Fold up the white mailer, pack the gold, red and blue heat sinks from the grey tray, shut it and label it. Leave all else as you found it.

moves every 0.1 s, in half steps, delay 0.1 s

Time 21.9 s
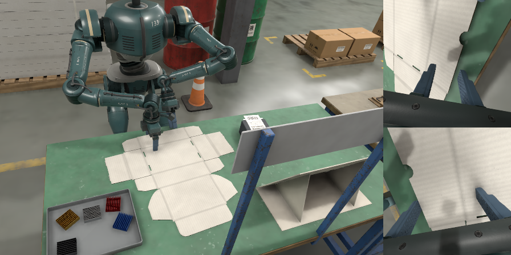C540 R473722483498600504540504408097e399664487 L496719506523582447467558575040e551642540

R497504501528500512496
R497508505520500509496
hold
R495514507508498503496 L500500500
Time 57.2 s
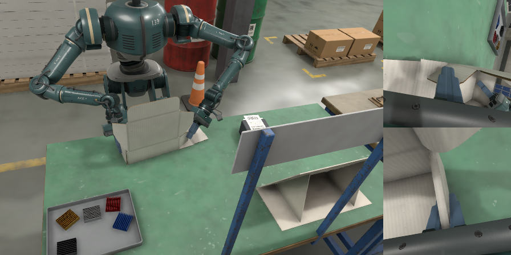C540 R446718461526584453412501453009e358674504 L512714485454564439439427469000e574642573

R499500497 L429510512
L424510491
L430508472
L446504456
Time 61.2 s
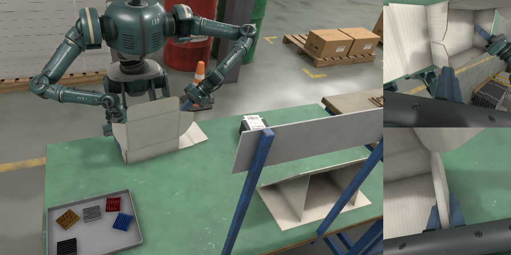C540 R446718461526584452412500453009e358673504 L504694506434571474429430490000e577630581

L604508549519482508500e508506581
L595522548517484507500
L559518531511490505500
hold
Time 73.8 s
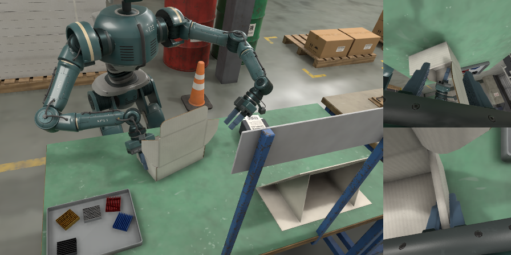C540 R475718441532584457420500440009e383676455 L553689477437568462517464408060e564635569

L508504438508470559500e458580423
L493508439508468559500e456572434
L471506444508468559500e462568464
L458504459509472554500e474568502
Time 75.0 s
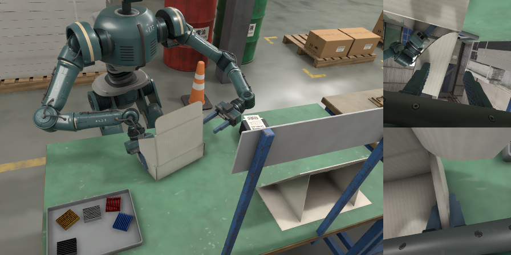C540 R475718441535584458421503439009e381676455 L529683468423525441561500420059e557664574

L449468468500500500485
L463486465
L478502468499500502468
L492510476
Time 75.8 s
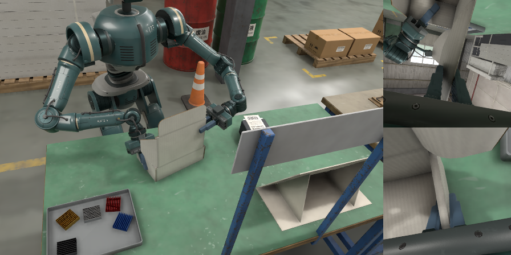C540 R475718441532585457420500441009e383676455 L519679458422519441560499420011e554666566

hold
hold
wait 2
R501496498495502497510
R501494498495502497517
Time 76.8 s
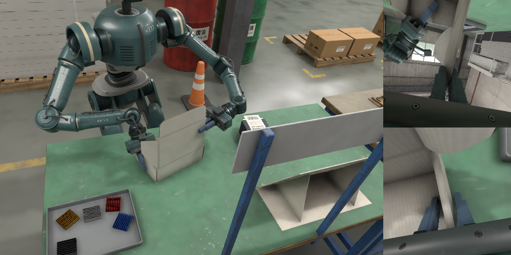C540 R475718441532584456420500441026e383676455 L519680458421517441560498420007e553668565

R493460507
R487424513
R484412513
R480412508502502501537e497466479
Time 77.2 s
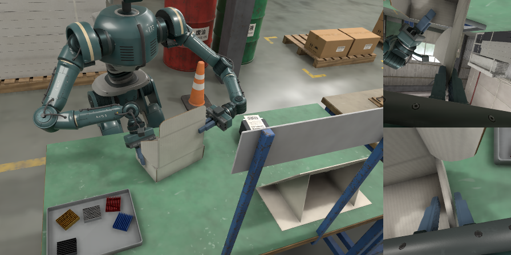C540 R473709443533584456420500441026e382674453 L519680458421517441560498420007e553668565

R462424496506508502500
R440438486511516505500
R424456480513518506500
R419470476513518506500
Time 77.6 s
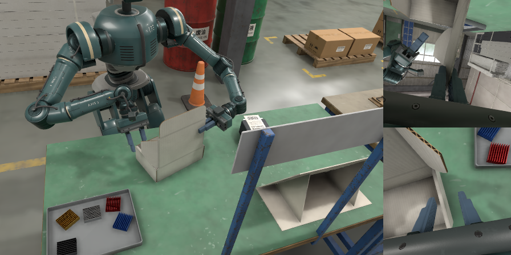C540 R465692443528586458416501446044e378666450 L519680458421517440560498420007e553667565

R416486467513518506500
R421500456513518506500
R436516442513518506500
R455528428513518506500
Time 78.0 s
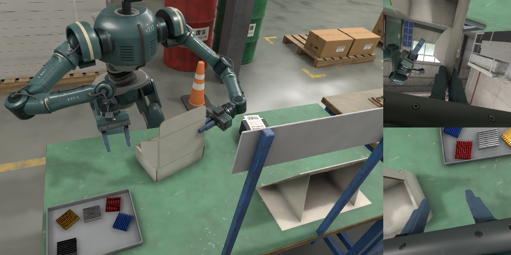C540 R447689436519591463409502458063e363657452 L519680458421517440560498420007e553668565

R478534419513518506500
R496538417511518505500
R512538419511518505500
R524538419513518506500
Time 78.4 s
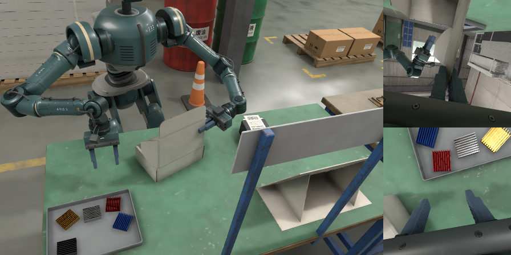C540 R441695419511595470404502471063e363657452 L519680458422517440560498420007e553667565

R531536422513518506500
R534534429511516505500
R522520457505510503500
R509506487
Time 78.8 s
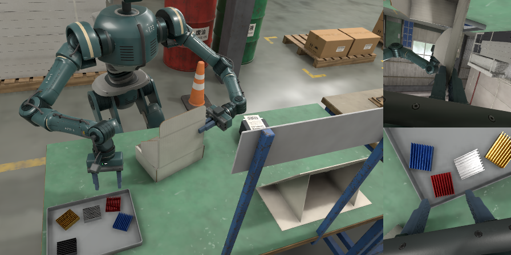C540 R447703401504598480401501484063e379662448 L519680458422517440560498420007e553667565

hold
hold
hold
R506542499500498500500e502510504
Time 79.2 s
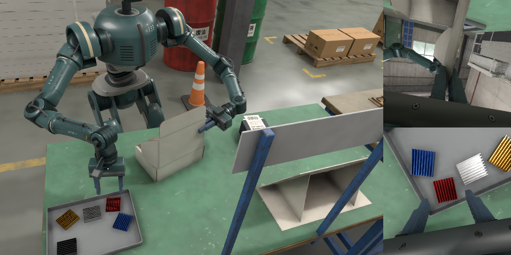C540 R448704400503598479401500486063e381662447 L519680458421517440560498420007e553667565

R510580500e507520507
R507574500
R502546501
R499526502
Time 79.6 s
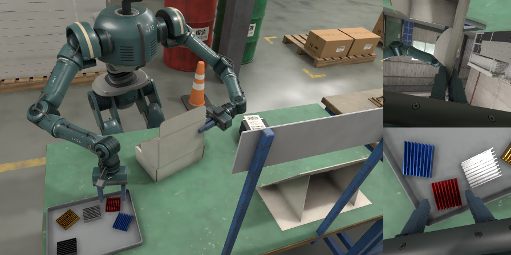C540 R449717399503598480401500485063e382666449 L519680458421517440560498420007e553668565

R500516500
hold
R500502500
R500500500500500500479
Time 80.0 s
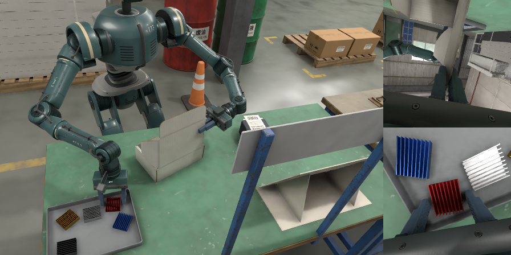C540 R449720399503598480401500485063e383667449 L519680458421517440560498420007e553668565

hold
hold
hold
hold
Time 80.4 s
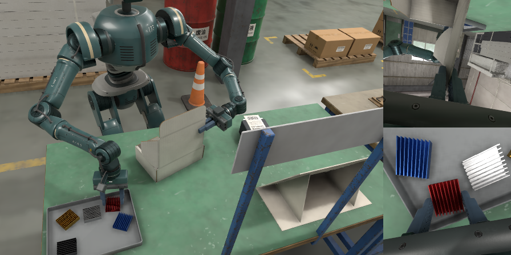C540 R449720400503598480401500485050e382667449 L519680458421517440560498420007e553668565

hold
hold
R500490500500500500504
R500476500
R501460498
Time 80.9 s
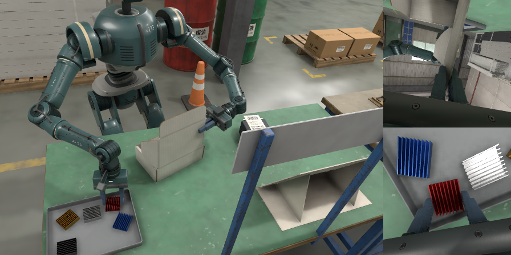C540 R449719400503598480401500485049e382667449 L519680458421517440560498420007e553668565

R501456498
R500472500
R500490500
hold
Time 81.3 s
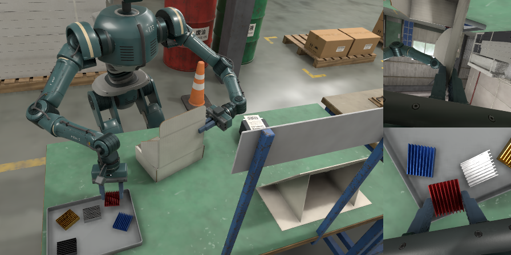C540 R449711400503598480401500485050e382664448 L519680458421517440560498420007e553668565

hold
R498458511500478500500
R492414526500458500500
R488406550500452500500
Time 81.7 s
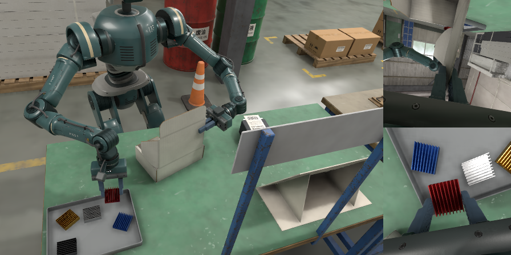C540 R449705401506598480404500474050e381663448 L519680458421517441560498420007e553668565

R489420573500450500500
R500440592503450499500
R514458607503452499500
R533474612502450501500
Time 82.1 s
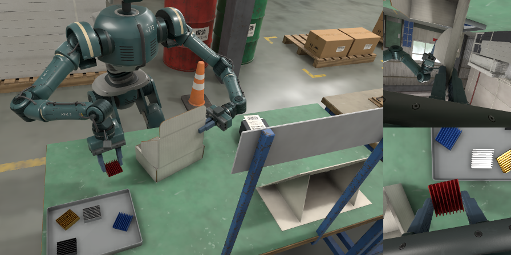C540 R448688422514598483423500437050e371656448 L519680458421517440560498420007e553668565

R548484610502450501500e524504492
R563492603503450499500
R572498597503450499500
R579504590500452500500
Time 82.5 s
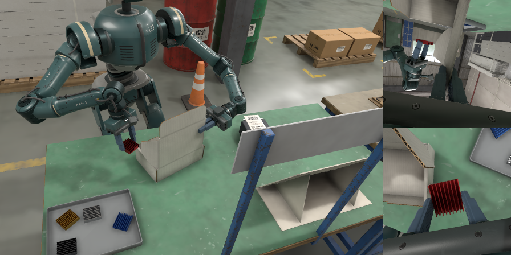C540 R459686442518598489448500415050e376658447 L519680458421517440560498420007e553667565

R585508582500452500500
R589514572501450498500
R589520565501450498500
R585528556501452498500
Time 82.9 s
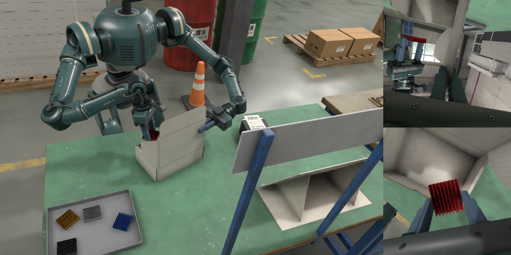C540 R477689459520598496483500401050e396663446 L519680458421517440560498420007e553667565

R584534547501452498500
R575546536500452500500
R562558526500452500500
R546566514499452497500
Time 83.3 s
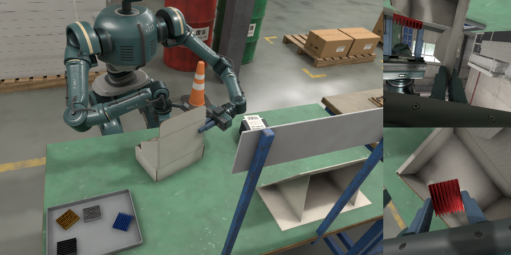C540 R495697469519598504521500402050e413666448 L519680458421517440560498420007e553667565

R530570506499452497500
R517566500501452498500
R509560497500456500500
R505552496500472500500
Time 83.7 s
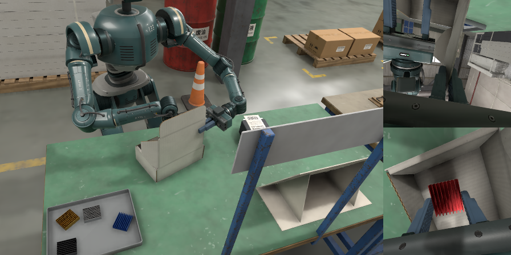C540 R501712470517598512555500416050e418669452 L519680458421517440560498420007e553667565

R501542498
R498528499
R498516499498500499514
R500508500
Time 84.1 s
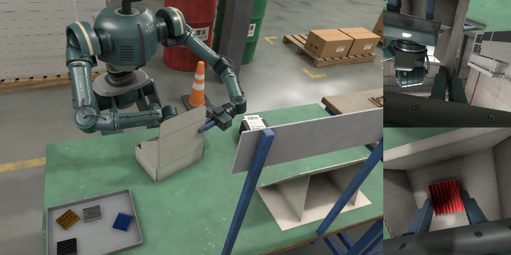C540 R502720470516598513562500421050e418672453 L519680458421517440560498420007e553667565

hold
hold
R500496500
R501472498
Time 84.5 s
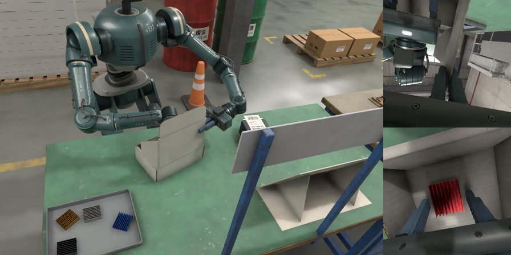C540 R502721470517598513562500421064e418672453 L519680458421517440560498420007e553667565

R501442498
R493416503
R481406506502502501506
R457416500502510501500
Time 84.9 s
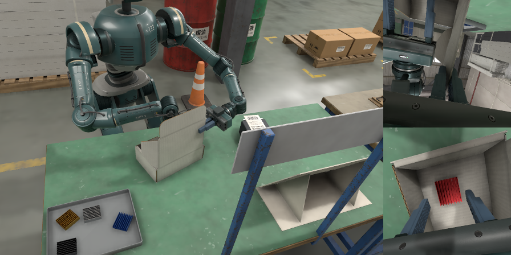C540 R500706470517598512562499421064e419668451 L519680458421517440560498420007e553667565

R434436491500518500500
R421456478500520500500e425482475
R417470465502520501500e414480480 Le506494502
R416478453502520501500
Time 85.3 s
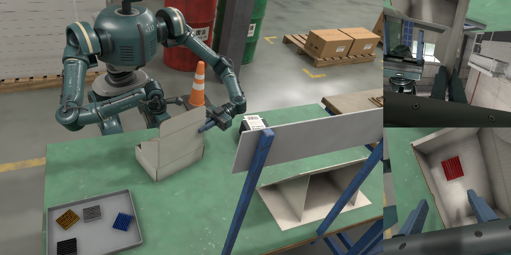C540 R483692466519598510549499413070e403662445 L519680458421517440560498420007e553667565

R417484444502522501500
R425488437500522500500
R431490431500520500500
R438494424500520500500
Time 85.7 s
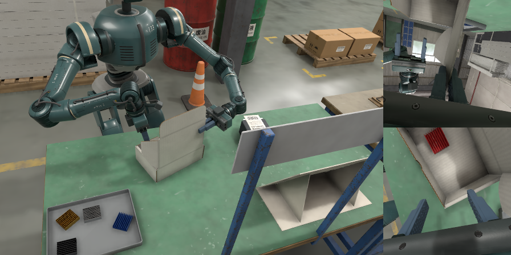C540 R468690455520598507536499407070e387659445 L519680458421517440560498420007e553667565

R444498418500520500500
R453502412500520500500
R460502410500522500500
R469506406499522502500
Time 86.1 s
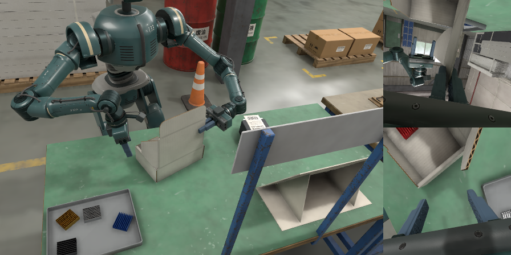C540 R456689437522597505521500402070e373654447 L519680458421517440560498420007e553667565

R479510403499520502500
R489512403500520500500
R498514404500522500500
R507518405499522502500
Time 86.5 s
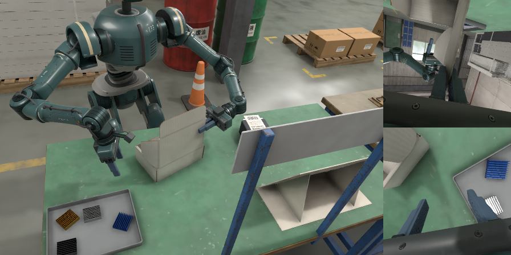C540 R452691415522597502505500400070e373653446 L519680458421517440560498420007e553667565

R514522405499520502500
R521526408498520499500
R528532413498522499500
R531546422497522501500
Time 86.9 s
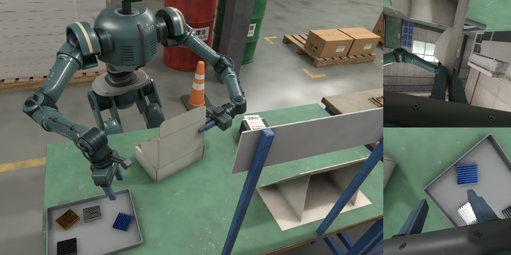C540 R456696394523597498489501401070e384654443 L519680458421517440560498420007e553667565

R531554437497518501500
R519536465497512501500
hold
R503500499
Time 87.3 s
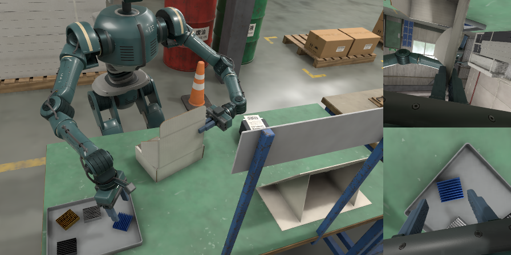C540 R460704383522597495477500403070e399655442 L519680458421517440560498420007e553667565

hold
hold
hold
R503542495
R506580492500498500500
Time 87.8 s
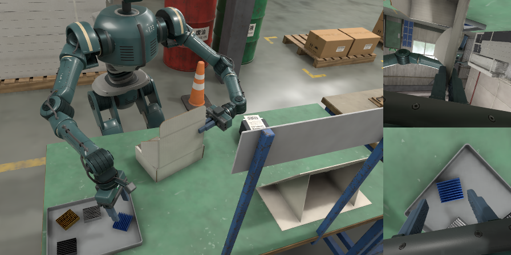C540 R461705383522597494477500403070e400656443 L519680458421517440560498420007e553667565

R505574493
R501546496
R500528500
R499516502
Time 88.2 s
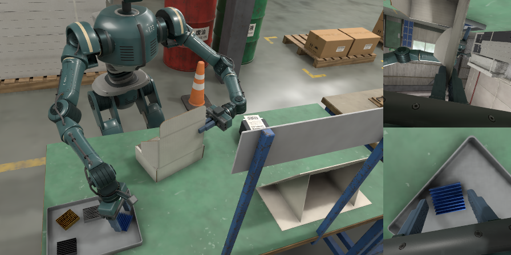C540 R461718382522597495478500402070e404660444 L519680458422517440560498420007e553667565

R500506500
hold
hold
R502500501500500500479
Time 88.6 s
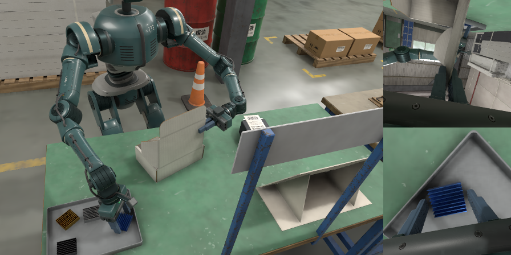C540 R461720382522597495478500402070e404660444 L519680458422517440560498420007e553667565

hold
hold
hold
hold
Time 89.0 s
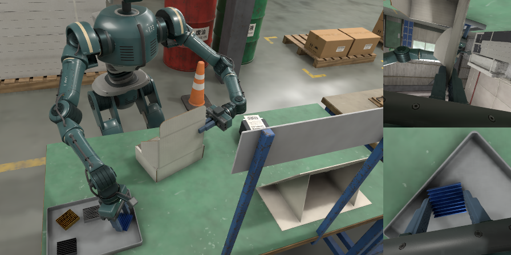C540 R461720382522597495478500402055e404660445 L519680458421517440560498420007e553667565

hold
R501498498
R501488498502500501504
R500476500
R500464500500500500500
R501458498e486480493
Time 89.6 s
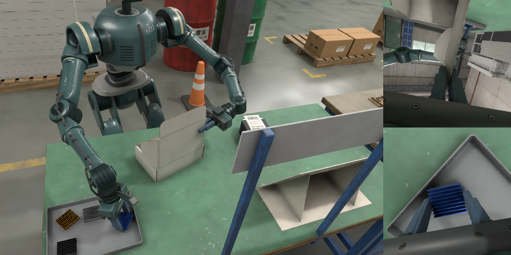C540 R461717382522597495478500402055e404659444 L519680458421517440560498420007e553667565

R498470499
hold
R500500500
hold
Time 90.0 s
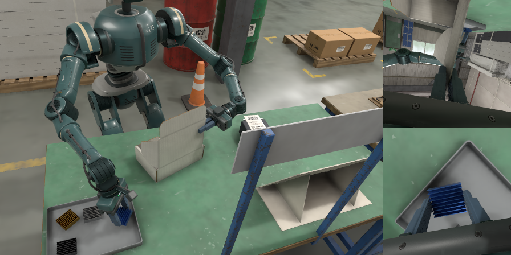C540 R461711382522597495478500402055e402657443 L519680458421517440560498420007e553667565

R501494503
R493458514500492500500
R484422530500482500500
R474416555501480498500
R466428578501480498500
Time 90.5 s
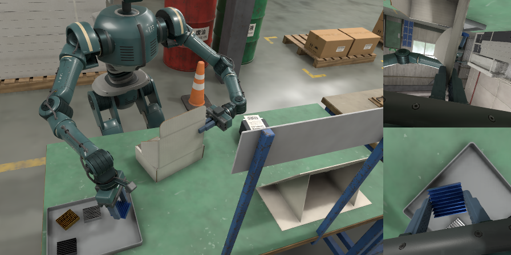C540 R459703385522597496485499401055e396655442 L519680458421517440560498420007e553667565

R466446596500478500500
R471458606502478501500
R480468615504478501500e434486515
R491476620503478499500
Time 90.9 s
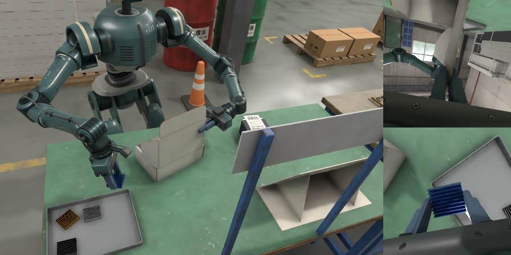C540 R452690406523597499500499400055e377653445 L519680458421517440560498420007e553667565

R507484621503478499500
R523490620503478499500
R542498613502480501500
R559504605502480501500
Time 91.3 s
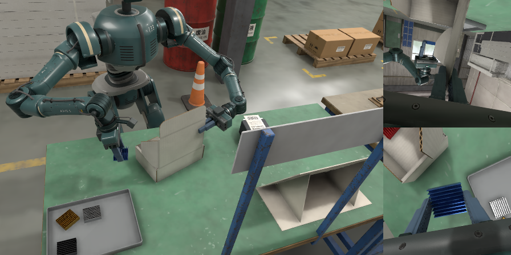C540 R454686435522597503519499402055e372653447 L519680458421517440560498420007e553667565

R571512592503478499500
R580518578503478499500
R584526562500478500500
R583536549500478500500
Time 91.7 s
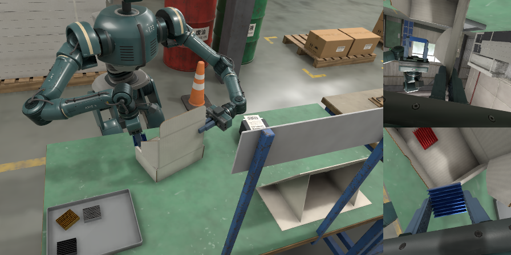C540 R468689452521598507532500405055e385658445 L519680458421517440560498420007e553667565

R575548536501480498500
R564560524501480498500
R547568513498480499500
R531570504498480499500
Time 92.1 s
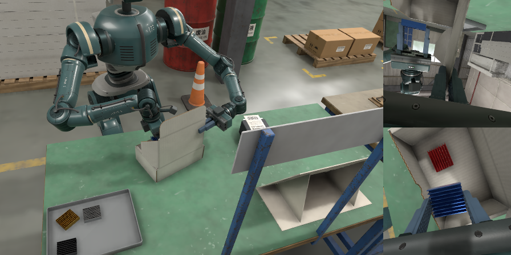C540 R486701461519597511549501413055e404666447 L519680458421517440560498420007e553667565

R518568498501478498500
R509562497501480498500
R504552498498488499500
R501542498
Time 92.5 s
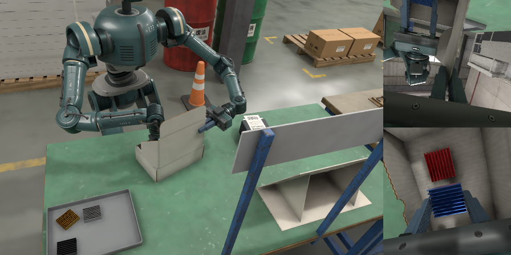C540 R490715461518597514562500421055e405670450 L519680458421517440560498420007e553667565

R500528500
R498518499500502500514
hold
R500502500
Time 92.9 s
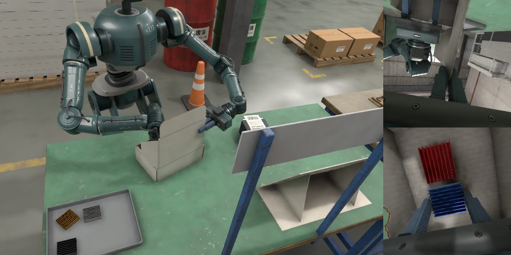C540 R490721461518597514562500421061e405672451 L519680458421517440560498420007e553667565

hold
R500494500
R500470500
R500442500
